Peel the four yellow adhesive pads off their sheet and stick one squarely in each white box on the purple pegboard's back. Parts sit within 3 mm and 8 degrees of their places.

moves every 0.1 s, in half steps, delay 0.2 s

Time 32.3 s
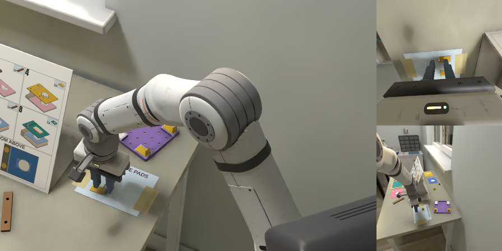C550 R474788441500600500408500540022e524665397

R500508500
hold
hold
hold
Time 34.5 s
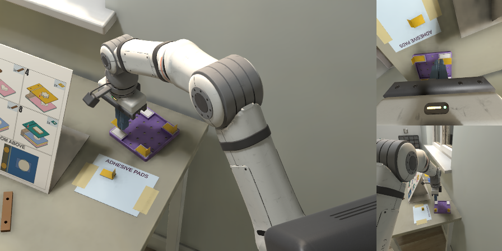C550 R482779481500600499424501565000e529675415

hold
hold
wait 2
R500508500
R499518497
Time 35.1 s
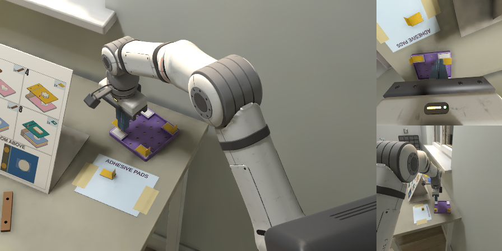C550 R482780481500600500424500565000e529675416

R499524497500498500500
R498526499
R500524500
R500520500
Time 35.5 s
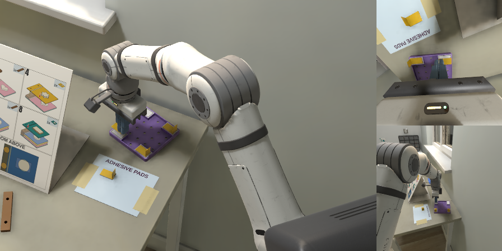C550 R481786481500600500423500564000e528677417

R500512500
R500506500
hold
hold
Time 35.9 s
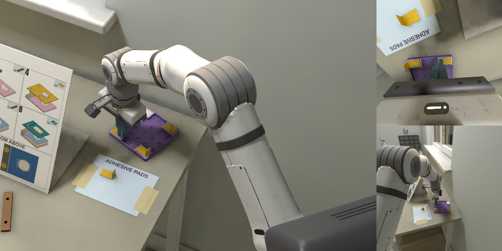C550 R481788481500600500424500564000e527678418

R500502500500500500522
hold
hold
hold
hold
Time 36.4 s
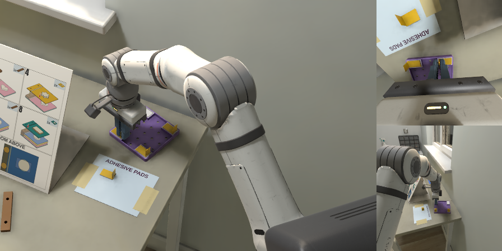C550 R481788481500600500424500564015e527678418

hold
R500502500
R500506500
R501508498
R501510498
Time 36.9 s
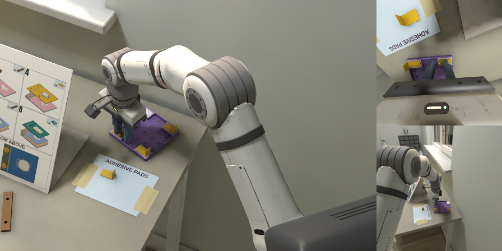C550 R481788481500600500424500564022e527678418

R501512498
hold
hold
R501500498
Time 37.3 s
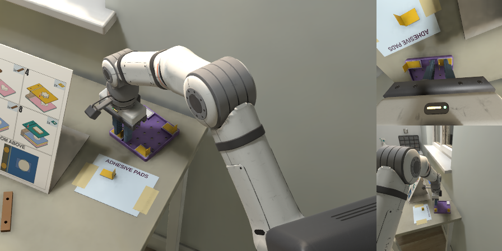C550 R481789481499600501424499564022e527678418

R502486496
R499462484498494499500
R497446465500488500500
R493454435501480498500
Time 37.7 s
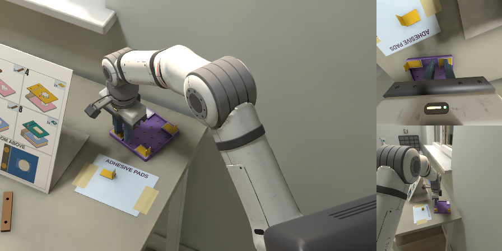C550 R481785480500600500422500563022e528676416

R492470410501472498500
R492488401500470500500
R491502407500472500500
R493514430498480499500
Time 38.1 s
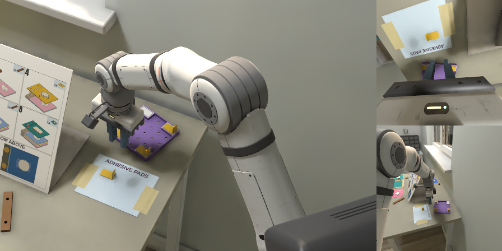C550 R480778463500600501412500548022e529666405

R495518455498490499500
R499516479
R499512493
hold
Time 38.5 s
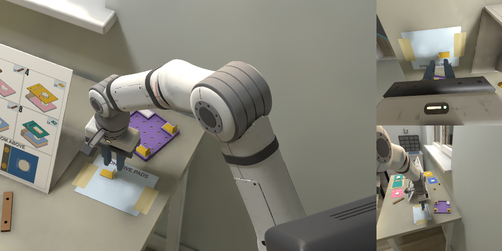C550 R478782452500600500408500539022e528664400

R502504501
hold
R500500500
hold
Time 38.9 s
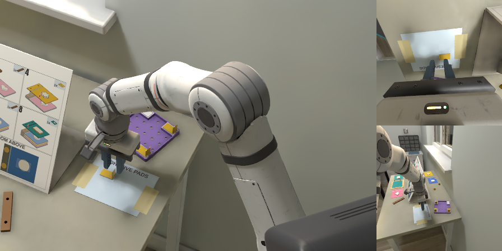C550 R479783452500600500408500540022e528665400

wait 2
R500506500
R499512502
R497520501
R498526499
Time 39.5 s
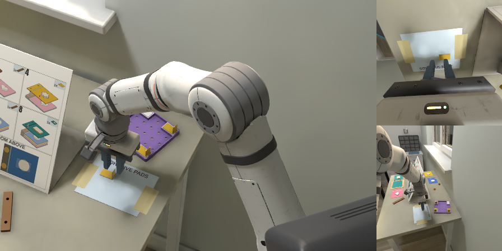C550 R478784452500600500408500540022e528665401

R500526500
R500520500500500500478
R500512500
R501506498
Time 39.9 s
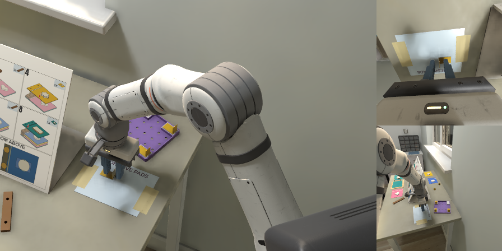C550 R478789452500600500408500540020e526667403

R500502500
hold
hold
hold
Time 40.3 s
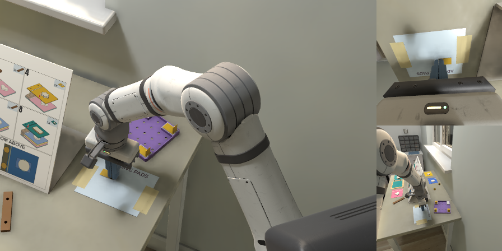C550 R478790452500600500408500540000e525668403

hold
R500494500
R501484503
R507470514500502500500
R511462527500504500500
R521462550500510500500
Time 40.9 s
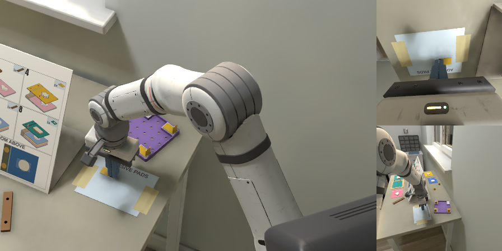C550 R479787453500600500408500540000e527667403

R528466571500514500500
R536474588500518500500
R538478598500520500500
R541484601500520500500
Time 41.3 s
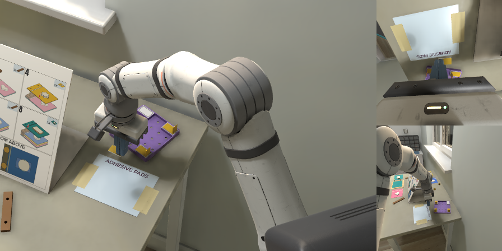C550 R484779467500600500413500549000e531667407

R542490602500520500500
R540498598502520501500
R536502592503516499500
R528508571501510498500
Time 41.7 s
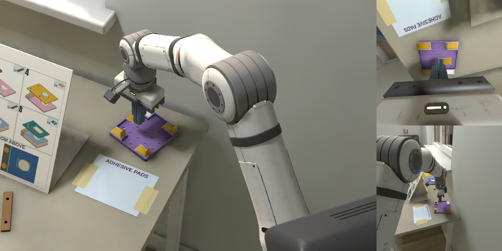C550 R493777489500600499421500561000e535674418

R520512547
R509512522502502501500
R502510505
R498506499
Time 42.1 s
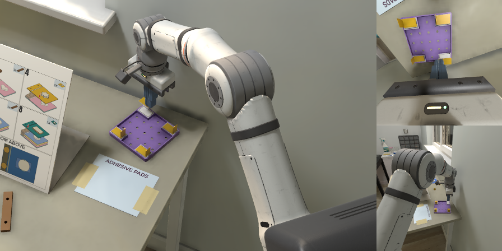C550 R498780500500600500424500565000e536680425

hold
R500500500
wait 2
R498508499
R499518497
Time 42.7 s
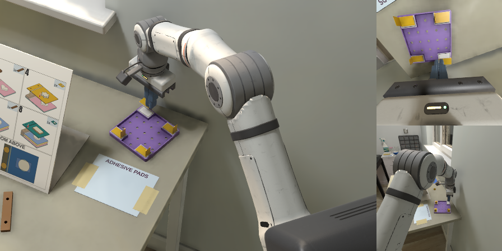C550 R497780500500600500424500565000e536680425

R499524497500498500500
R498526499
R500524500
R500518500
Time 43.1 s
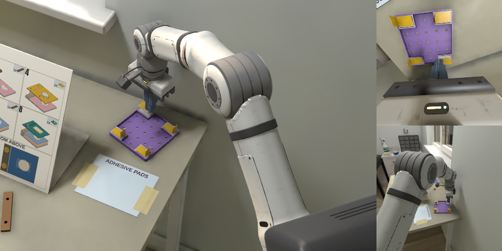C550 R497785499500600500424500564000e535682427

R500510500
R500506500
R500504500
hold
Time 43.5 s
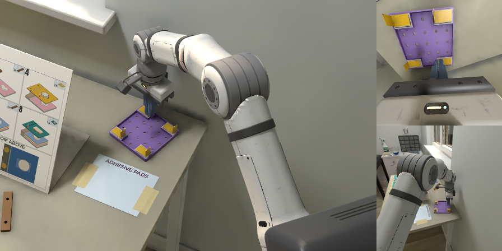C550 R497788499500600500424500564000e534683427

hold
R501502498500500500522
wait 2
R500502500
hold
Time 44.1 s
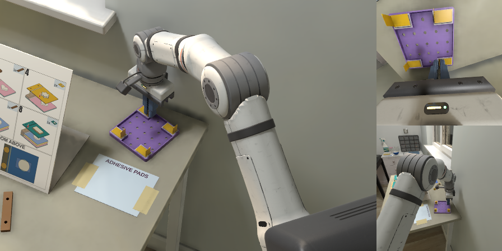C550 R497788499500600500424500564014e534683427

hold
R500502500
R500506500
R500508500
R500510500
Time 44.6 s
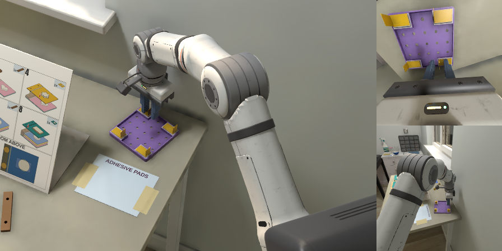C550 R497788499500600500424500564022e534684428

R500512500
hold
hold
R500498500
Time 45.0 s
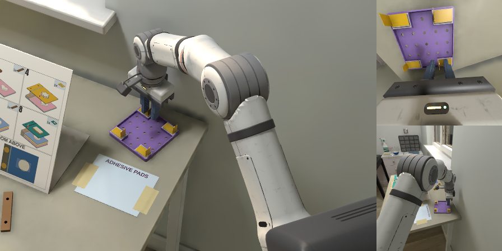C550 R497789499500600501424499564022e534684428

R501482498
R501450498
R502422496
R506412492
R510418485
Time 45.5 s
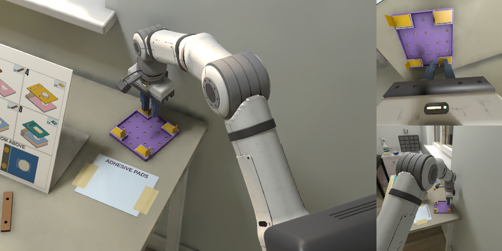C550 R497782499500600500424500564022e536680425

R511434481
R510450478
R509468482
R505480489
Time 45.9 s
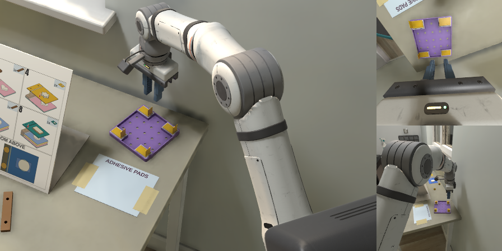C550 R499766496500600500423500564022e539672418

R503492495
hold
hold
hold
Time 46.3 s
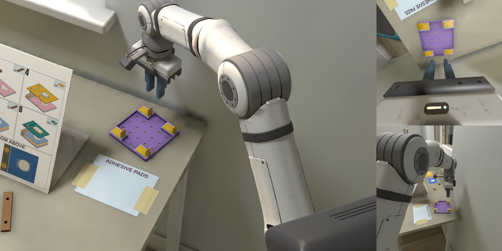C550 R500762494500600500423500564022e540670417

hold
hold
hold
hold
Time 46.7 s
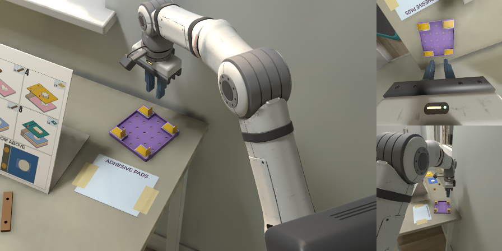C550 R500763494500600500423500564022e540670417

hold
hold
hold
hold
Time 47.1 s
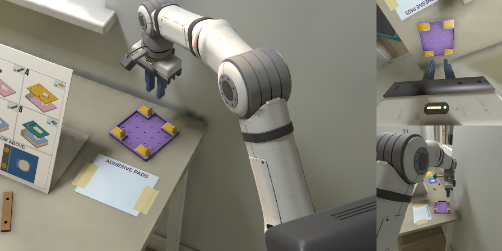C550 R500763494500600500423500564022e540670417

done
